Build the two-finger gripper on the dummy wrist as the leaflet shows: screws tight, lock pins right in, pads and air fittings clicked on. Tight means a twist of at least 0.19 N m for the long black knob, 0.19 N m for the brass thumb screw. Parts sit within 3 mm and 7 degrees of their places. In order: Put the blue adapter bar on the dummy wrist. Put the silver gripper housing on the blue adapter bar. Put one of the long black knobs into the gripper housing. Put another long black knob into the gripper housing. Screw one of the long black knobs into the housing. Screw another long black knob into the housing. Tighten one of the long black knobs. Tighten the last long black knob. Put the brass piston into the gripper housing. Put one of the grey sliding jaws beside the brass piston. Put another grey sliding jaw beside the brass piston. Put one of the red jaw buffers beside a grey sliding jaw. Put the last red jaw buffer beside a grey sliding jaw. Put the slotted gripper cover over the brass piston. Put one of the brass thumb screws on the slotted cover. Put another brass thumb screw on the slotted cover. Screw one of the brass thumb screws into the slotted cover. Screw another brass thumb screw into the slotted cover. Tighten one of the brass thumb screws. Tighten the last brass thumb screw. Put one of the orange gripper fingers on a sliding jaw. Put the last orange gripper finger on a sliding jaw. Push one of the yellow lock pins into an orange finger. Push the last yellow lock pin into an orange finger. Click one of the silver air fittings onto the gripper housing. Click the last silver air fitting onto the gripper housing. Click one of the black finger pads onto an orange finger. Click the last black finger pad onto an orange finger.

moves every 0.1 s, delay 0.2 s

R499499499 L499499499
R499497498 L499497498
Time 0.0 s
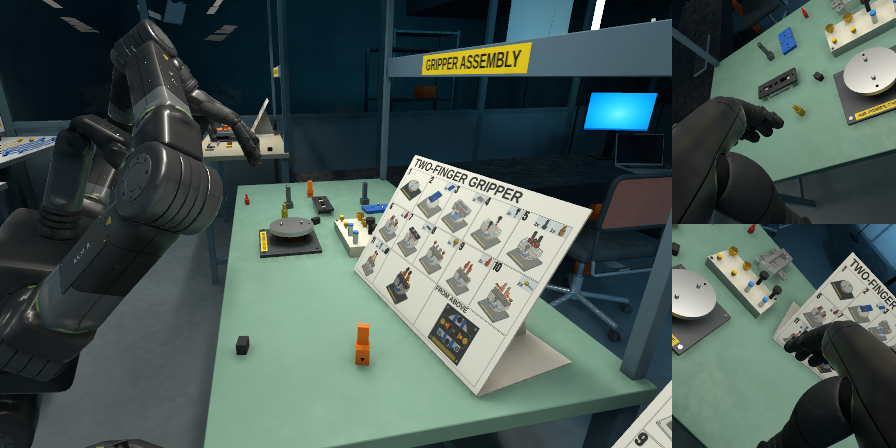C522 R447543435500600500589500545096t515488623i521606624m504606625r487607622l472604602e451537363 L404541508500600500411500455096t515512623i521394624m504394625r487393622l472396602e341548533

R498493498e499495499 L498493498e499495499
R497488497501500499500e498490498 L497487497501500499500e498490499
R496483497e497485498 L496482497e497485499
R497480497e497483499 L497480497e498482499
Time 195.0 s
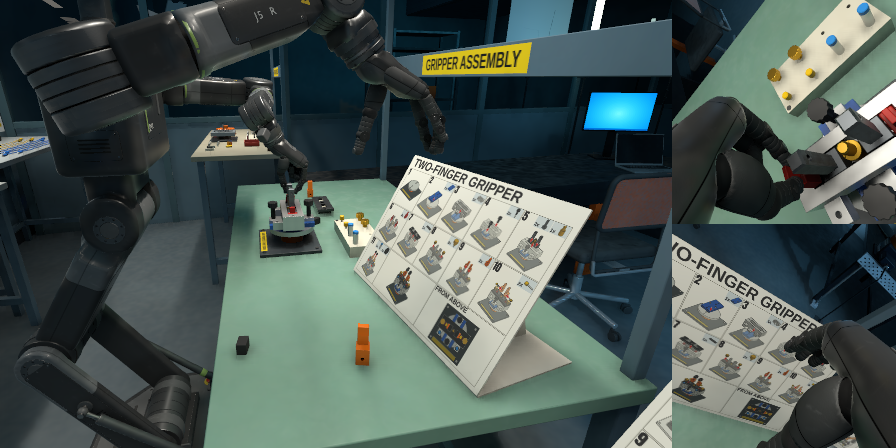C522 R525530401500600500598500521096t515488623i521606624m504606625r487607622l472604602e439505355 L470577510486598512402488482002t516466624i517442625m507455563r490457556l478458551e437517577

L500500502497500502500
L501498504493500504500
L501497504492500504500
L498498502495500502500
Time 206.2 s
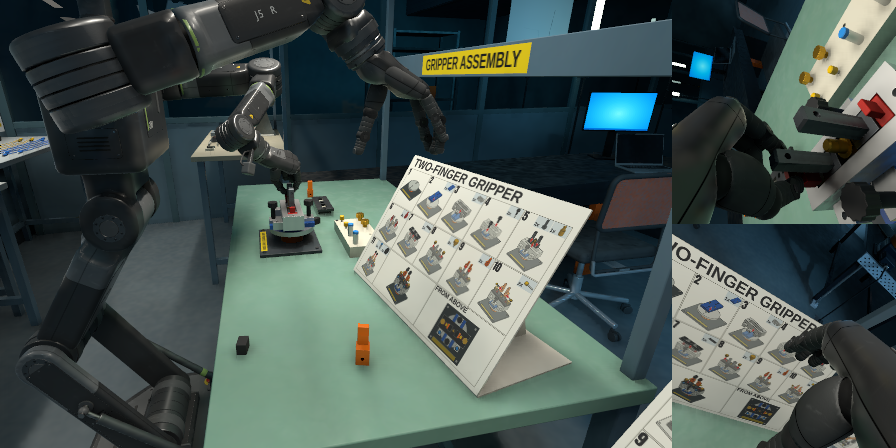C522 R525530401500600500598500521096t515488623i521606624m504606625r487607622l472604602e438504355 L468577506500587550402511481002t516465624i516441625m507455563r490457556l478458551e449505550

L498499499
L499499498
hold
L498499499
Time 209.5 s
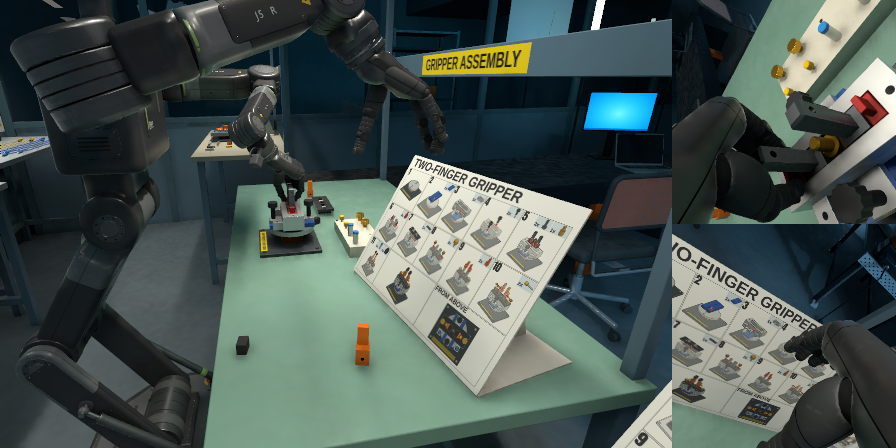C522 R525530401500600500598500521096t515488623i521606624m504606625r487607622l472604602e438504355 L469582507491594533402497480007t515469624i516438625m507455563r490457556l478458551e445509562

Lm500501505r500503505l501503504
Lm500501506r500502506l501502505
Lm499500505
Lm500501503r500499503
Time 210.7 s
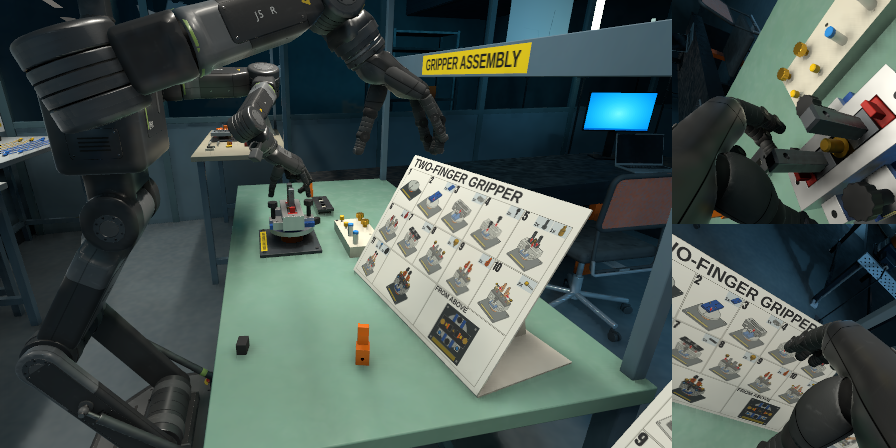C522 R525530401500600500598500521096t515488623i521606624m504606625r487607622l472604602e438504355 L469579507491594533402497480092t515509624i521397625m505407626r490459566l478461559e445508562

Li501500500
hold
hold
hold
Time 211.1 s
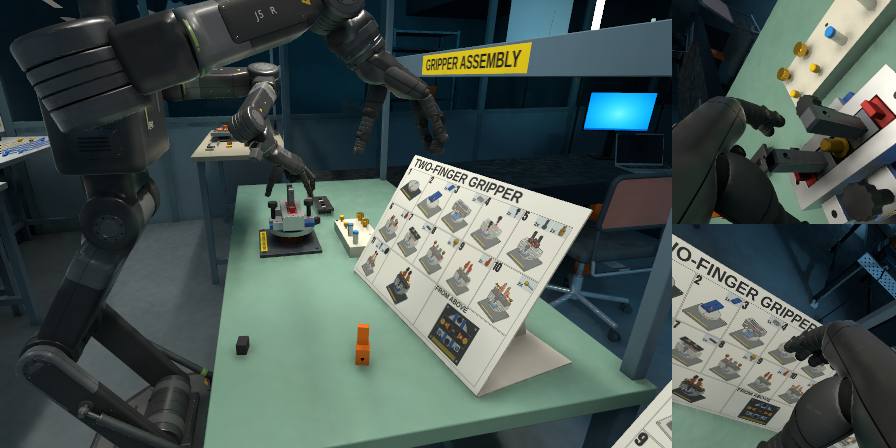C522 R525530401500600500598500521096t515488623i521606624m504606625r487607622l472604602e438504355 L469579507491594533402497480096t515512623i523394624m506394625r490459566l478461560e445508562

L502496512
L506494525498500499500t500492501i500505501m500504500e489491523
L510494541496499499500t500486501i500511501m500510500
L512497552494499498500t500485501i500514500m500513500
L513501559492500498500t500492501i500511500m500513501
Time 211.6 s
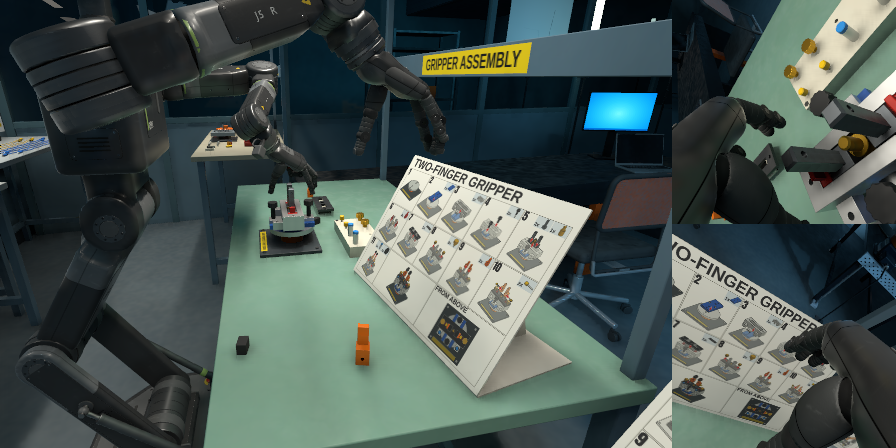C522 R525530401500600500598500521096t515488623i521606624m504606625r487607622l472604602e438504355 L471577515492595531402498480090t515505624i523400625m506399625r490459566l478461560e441505571

L514503561492500498500t500496500i500505500m500506500e456499556
L514503561492500498500t500496500m500501500e454498549
L515504560492499498500t500492500i500503500m500501500r500500499l501500499e454500542
L515504560492499497500t500500501i500501500r500501500l501500500e454504536
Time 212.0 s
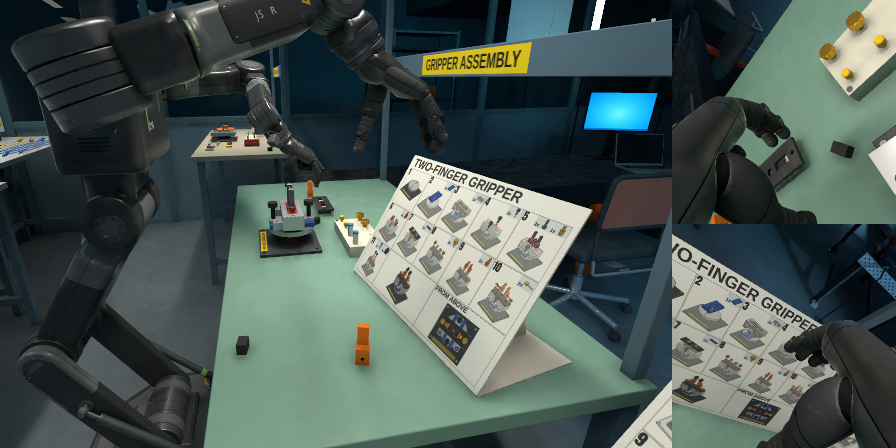C522 R525530401500600500598500521096t515488623i521606624m504606625r487607622l472604602e438504355 L477579539494598521402498480070t515495624i523410625m506410625r490459566l478461560e424505592

L514510561492500498500t500502500m500502500e455507531
L514513560492500497500e460507525
L513518557492500497500
L511529548493499497500r500499500
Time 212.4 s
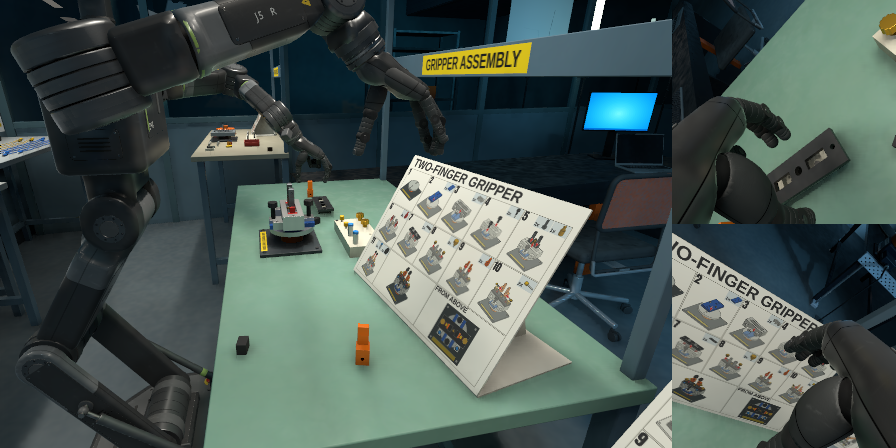C522 R525530401500600500598500521096t515488623i521606624m504606625r487607622l472604602e438504355 L482582559496599512402498480068t515494625i523412625m506411625r490460566l479461559e411506602

L508535538494499498500
L505536524495500498500
L502532512496500498500
L500520503
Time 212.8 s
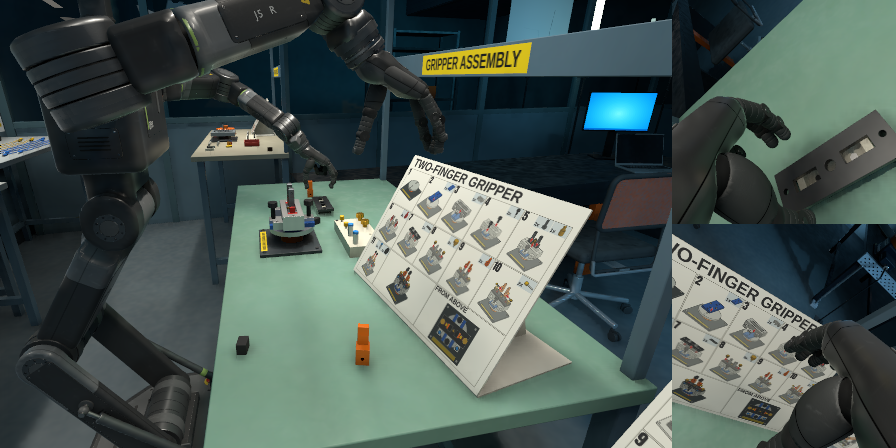C522 R525530401500600500598500521096t515488623i521606624m504606625r487607622l472604602e438504355 L486593576499600502402499479069t515495624i523412625m506411625r490460566l479461559e401511607

hold
hold
hold
hold
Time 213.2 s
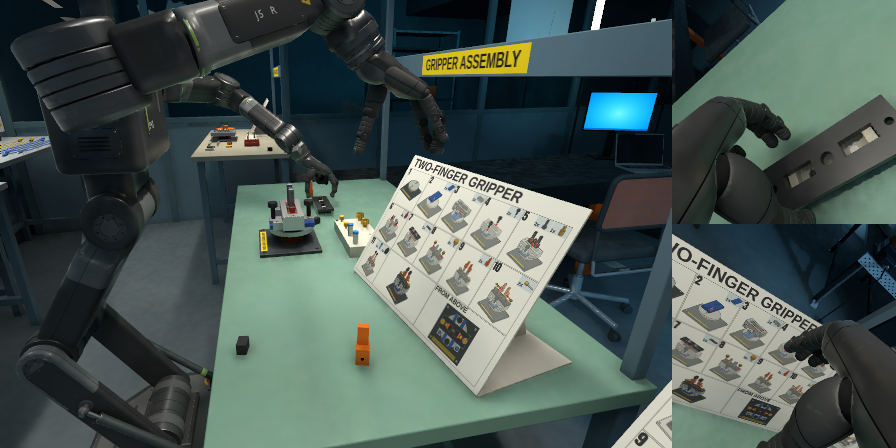C522 R525530401500600500598500521096t515488623i521606624m504606625r487607622l472604602e438504355 L487600578500600500402500479069t515495624i523412625m506411625r490460566l479461559e401515607

L500505500
L500511500501500501500
L499512500
L499509501
hold
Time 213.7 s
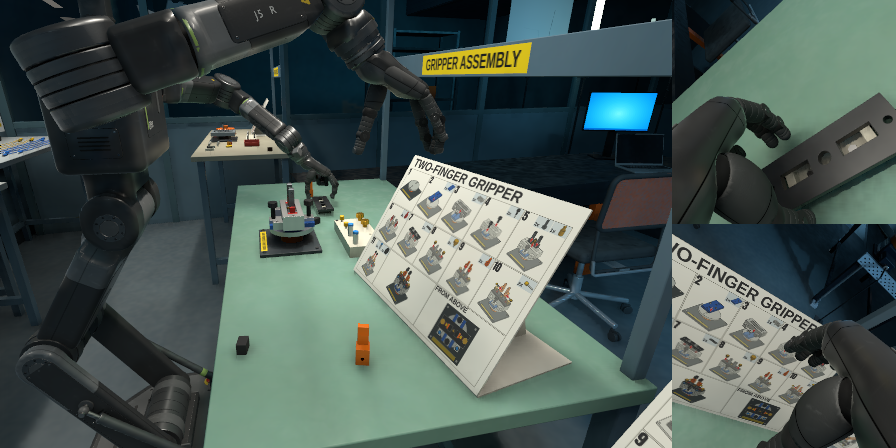C522 R525530401500600500598500521096t515488623i521606624m504606625r487607622l472604602e438504355 L487602578500600500402500479069t515495624i523412625m506411625r490460566l479461559e402516606

L499501500
hold
Lt500497500i500503500m500503500
Lt500494500i500505500m500505500
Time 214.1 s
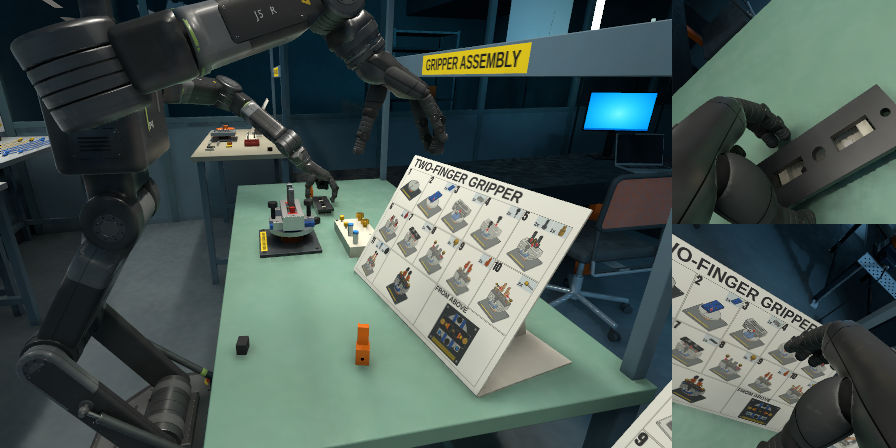C522 R525530401500600500598500521096t515488623i521606624m504606625r487607622l472604602e438504355 L487605578499600501402500479069t515495624i523412625m506411625r490460566l479461559e403517606

Lm500505500
Lt500495500i500505500m500505500
Lt500495500i500505500m500505500
Li500505500m500505500
Lt500496500i500505500m500505500
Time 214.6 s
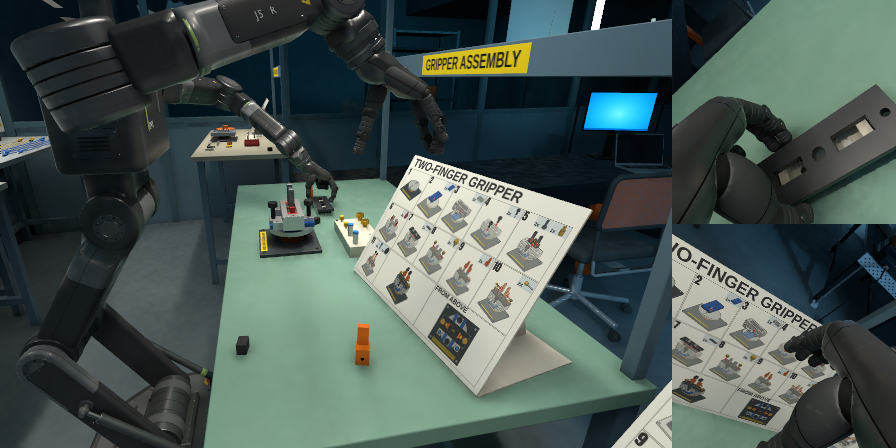C522 R525530401500600500598500521096t515488623i521606624m504606625r487607622l472604602e438504355 L487605578499600501402500479058t515490624i523417625m506416625r490460566l479461559e403518606

Lt500501500i501500500m500501500
Lt501488499i500505500m500505499r500500499l500500499
Lt502474495i499511498m500511497r500500497l500500497
Lt503464491i498517497m499516496
L499496500t502467492r500500497e501495500
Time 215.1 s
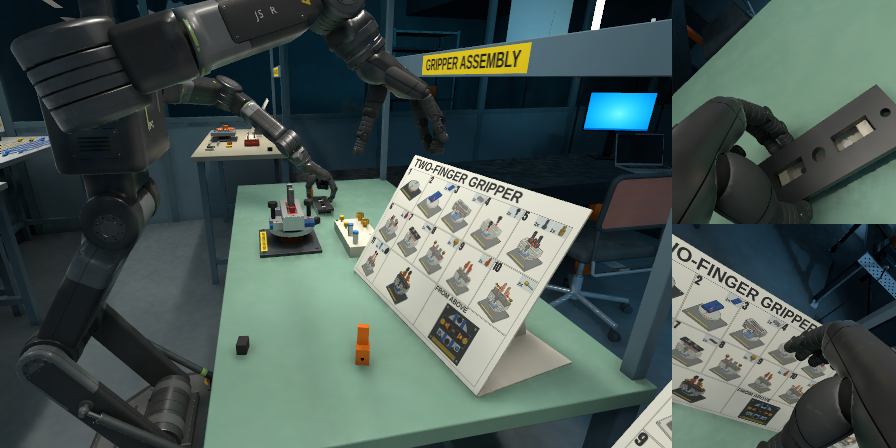C522 R525530401500600500598500521096t515488623i521606624m504606625r487607622l472604602e438504355 L487605578499600501402500479051t515487624i524421625m506421625r490459566l479461559e403518606

L499492500t503466491i499519497m499518495r500500497l501499498
L499486500l501499498
L499482500t503465490r500500497l501499498
L499486500i498518496r500500497l500500498
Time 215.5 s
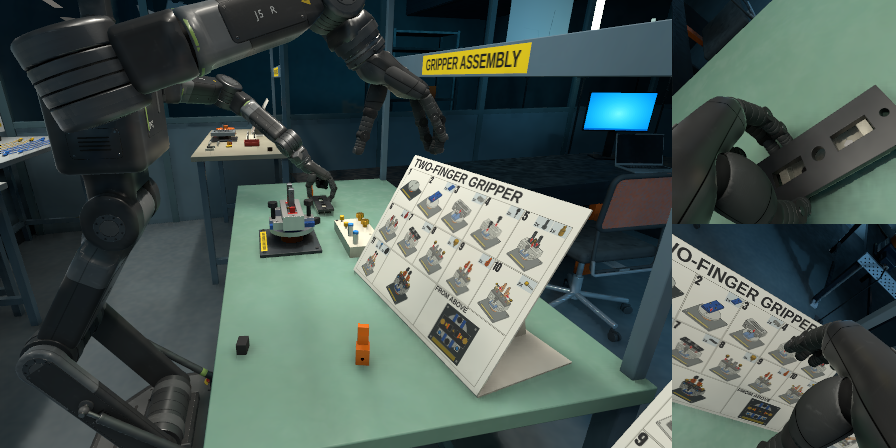C522 R525530401500600500598500521096t515488623i521606624m504606625r487607622l472604602e438504355 L487604578499600500402500479048t515485624i523422625m506422625r490460562l479460556e403516606

L499492501
Lr500499497l500500498
hold
hold
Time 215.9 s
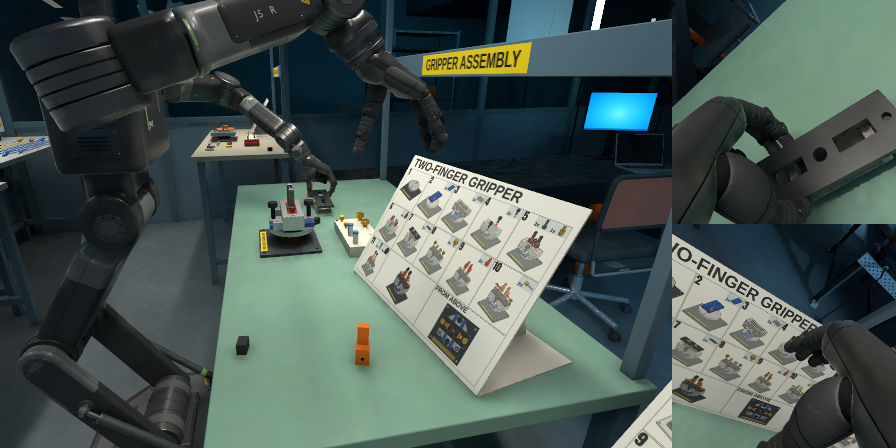C522 R525530401500600500598500521096t515488623i521606624m504606625r487607622l472604602e438504355 L487600578500600501402500479048t515485624i523422626m506422625r490460559l479460554e402514607

Lt502465490r499499499l500499499
hold
L499499499
Lr500499499
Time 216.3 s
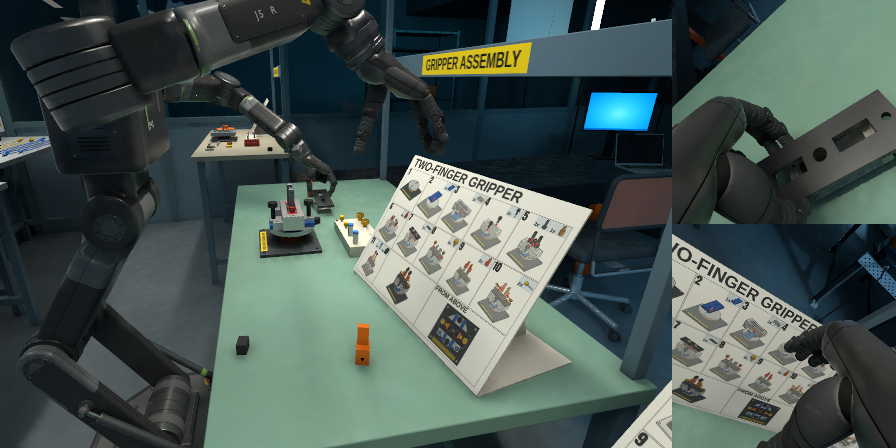C522 R525530401500600500598500521096t515488623i521606624m504606625r487607622l472604602e438504355 L487599578499600501402500479048t515485624i523422626m506422625r490458557l479459552e402514607

hold
hold
L499487499499500500500
L499475498
L498460495499500499500
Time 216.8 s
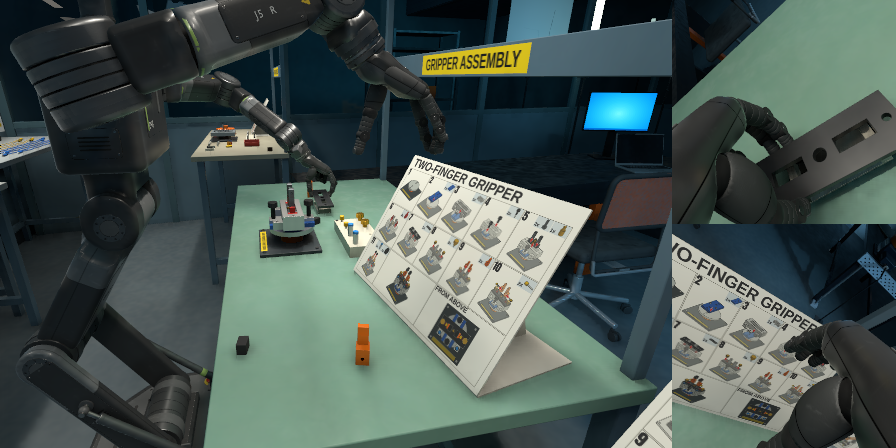C522 R525530401500600500598500521096t515488623i521606624m504606625r487607622l472604602e438504355 L487600578499600501402500479048t515485624i523422625m506422625r490458556l478458551e402514607

L496455490499500499500e491480505
L494451482498500499500
L492453473498500500500
L490458464498501500500
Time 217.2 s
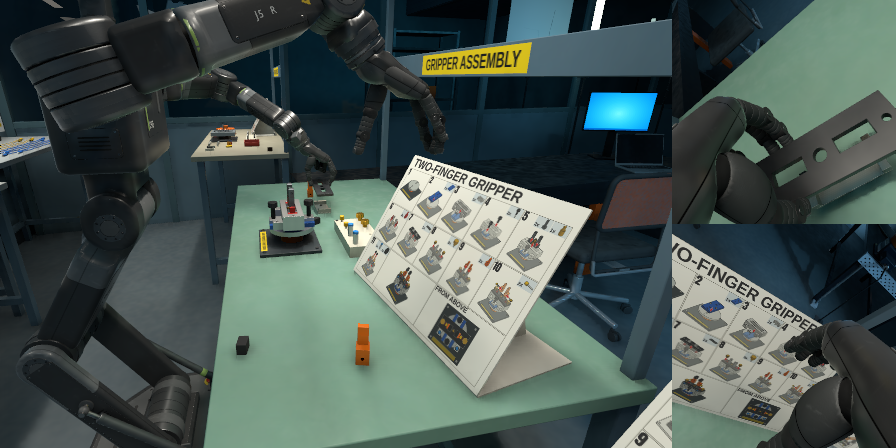C522 R525530401500600500598500521096t515488623i521606624m504606625r487607622l472604602e438504355 L486587576500600500402500479048t515485624i523422625m506422625r490458556l478458551e398509608

L489465457498501500500
L487474452e516488492
L486481449498500500500e521488489
L485486447498500500500
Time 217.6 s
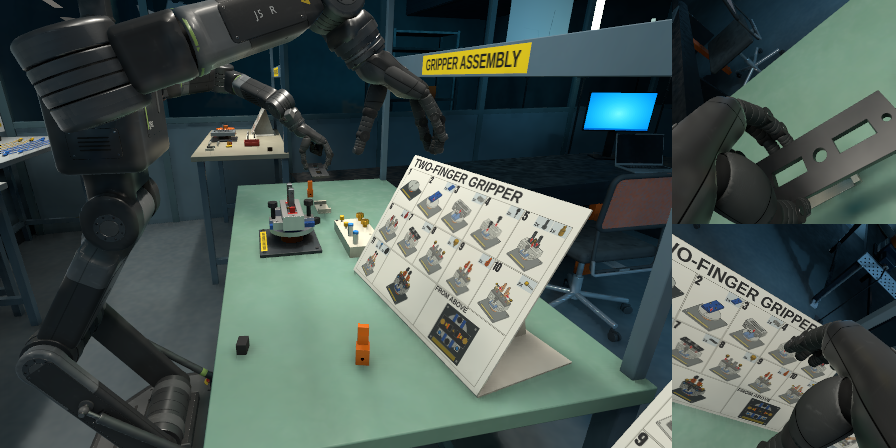C522 R525530401500600500598500521096t515488623i521606624m504606625r487607622l472604602e438504355 L483571563501600497402500480048t515485624i523422625m506422625r490458556l478458551e399504608

L485489447498500500500
L485490446498501500500
L485491446498501500500
L485493447498501500500e536493472
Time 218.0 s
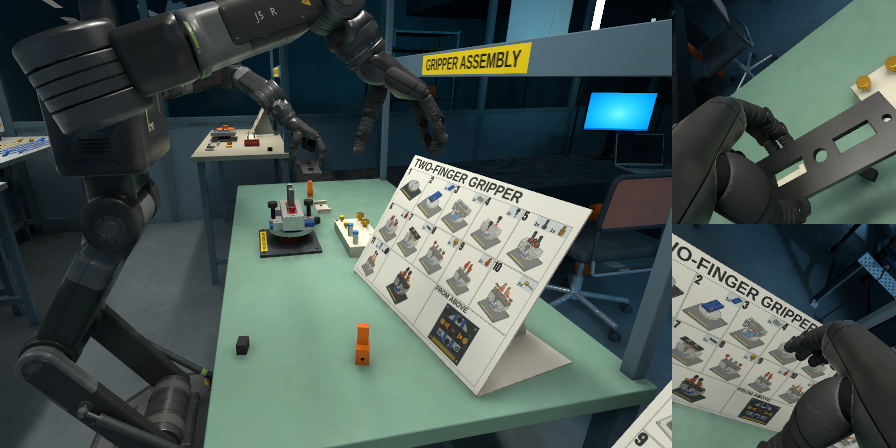C522 R525530401500600500598500521096t515488623i521606624m504606625r487607622l472604602e439505355 L478565542501600495402500480048t515485624i523422625m506422625r490458556l478458551e408500603

L485494447498500500500e537493469
L486498450498500500500e536497466
L486503456498500500500e531503469
L489510467498501500500e524508473
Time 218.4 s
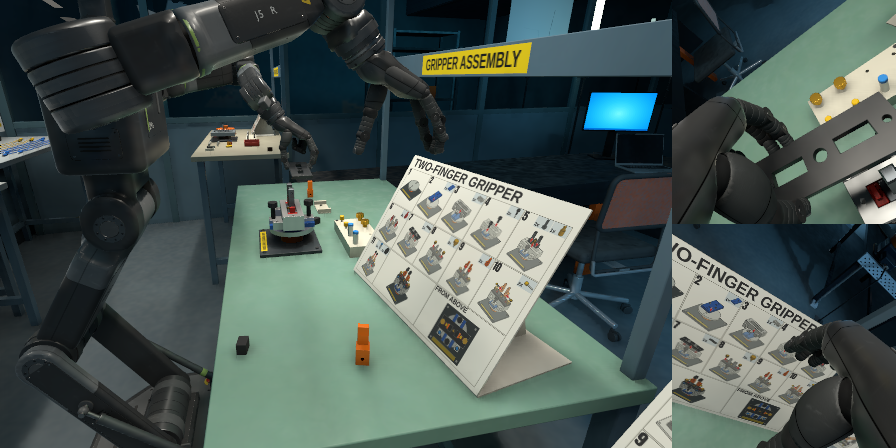C522 R525530401500600500598500521096t515488623i521606624m504606625r487607622l472604602e438504355 L473562518501600493402500480048t515485624i523422625m506422625r490458556l478458551e426497589

L492514478e517509480
L496511490
hold
hold
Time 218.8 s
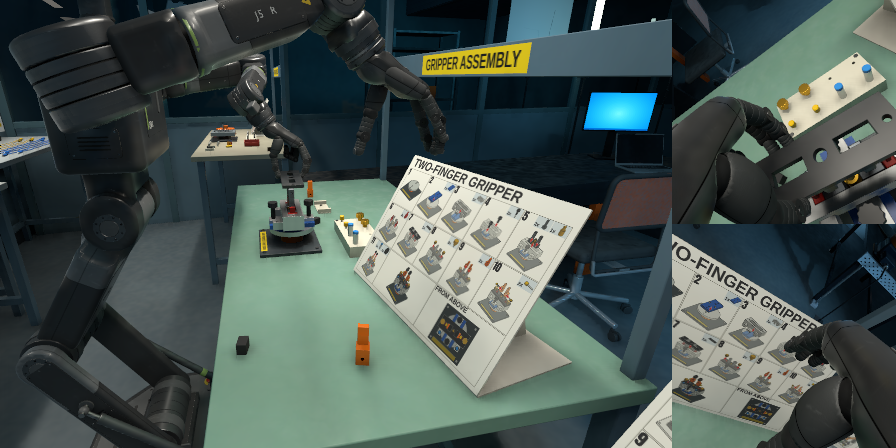C522 R525530401500600500598500521096t515488623i521606624m504606625r487607622l472604602e438504355 L470567505501600491402499481048t515485624i523422625m506422625r490458556l478458551e433500582

hold
hold
hold
hold
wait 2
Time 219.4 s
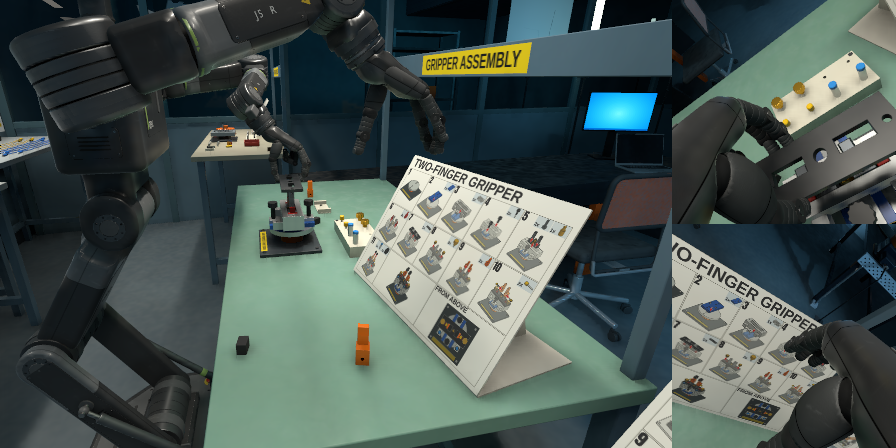C522 R525530401500600500598500521096t515488623i521606624m504606625r487607622l472604602e438504355 L470567505501600491402499481048t515485624i523422625m506422625r490458556l478458551e433500581

L498500502498500499500
L498502502497499499500
L498504502
L498505502
L499507501
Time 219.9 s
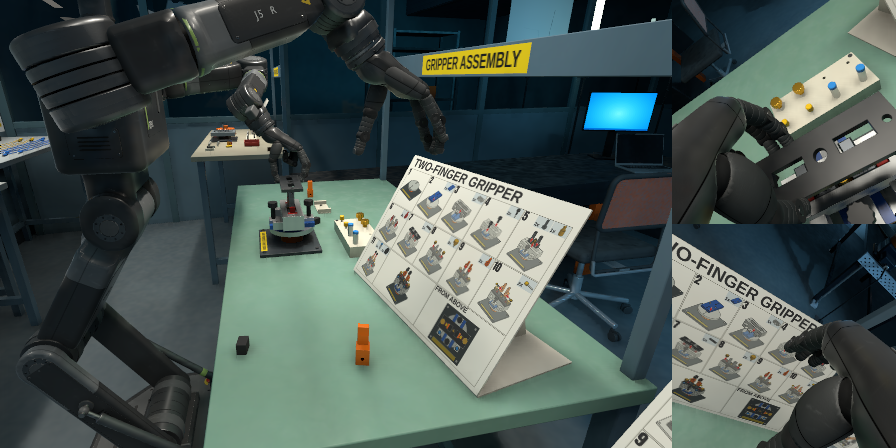C522 R525530401500600500598500521096t515488623i521606624m504606625r487607622l472604602e438504355 L469568505502599489402500481048t515485624i523422625m506422625r490458556l478458551e433501583

L499511501
L499514501
L499515501
L499515501
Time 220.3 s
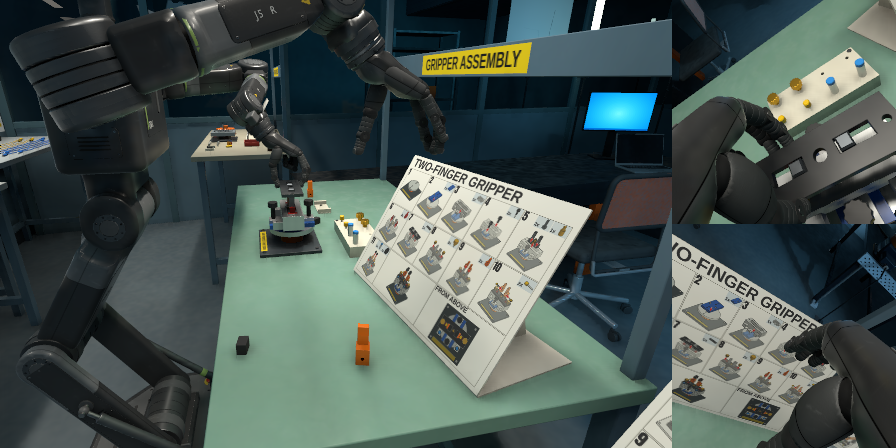C522 R525530401500600500598500521096t515488623i521606624m504606625r487607622l472604602e438504355 L469572505502599489402500480048t515485624i523422625m506422625r490458556l478458551e433504583

L498514501m500516496l500500499
L499508501
hold
L499499500
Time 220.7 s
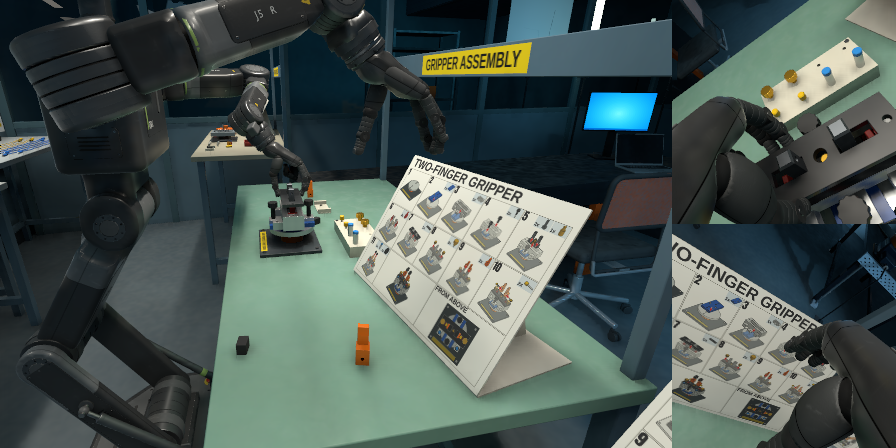C522 R525530401500600500598500521096t515488623i521606624m504606625r487607622l472604602e438504355 L469578506502599489402500480048t515485624i523422625m506422625r490458556l478458551e433508582

hold
hold
L499500501
L499502501499500500500
L500502501e500500500
